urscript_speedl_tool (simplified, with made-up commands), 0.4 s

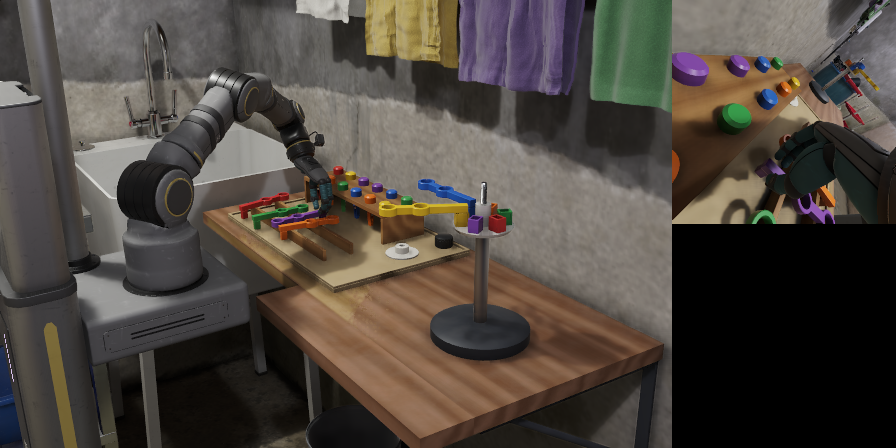R -55 578 1697, 0 100 0, 53 0 -85, 19, tips 12 23 104, 18 55 105, 4 55 105. Base. Camera 632, -1 34 94, 100 3 0

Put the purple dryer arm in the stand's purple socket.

speedl(in_tool([-0.002, 0.000, 0.009, 0.00, 0.00, 0.00]), a=5)
rq_move(195)
set_thumb([0.000, 0.000, 0.000])
set_index([0.000, 0.000, 0.000])
set_middle([0.000, 0.000, 0.000])
set_base([0.000, 0.000, 0.000])
